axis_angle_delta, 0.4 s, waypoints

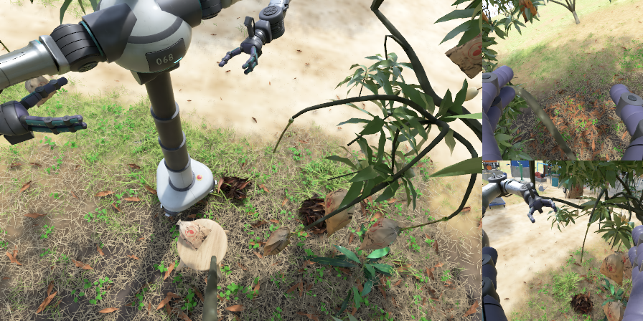R 288 -250 1713, 12 99 -7, 98 -11 16, 83, tips 0 -50 96, 8 49 97, -8 49 97. L 278 92 1587, 32 -95 -7, -86 -25 -45, 63, tips 0 38 97, 8 -37 98, -8 -37 98. Camera 617 -223 2084, -25 33 -91, 61 79 12

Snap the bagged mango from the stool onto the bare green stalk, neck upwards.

right position: 0.0 0.0 0.0
left position: -0.7 -8.4 -14.5; rotation: 0.34 -0.92 -0.20 21.0; gripper: 6.4; thumb: 0.0 0.1 -0.1; index: 0.0 -0.1 -0.1; middle: 0.0 -0.1 -0.1
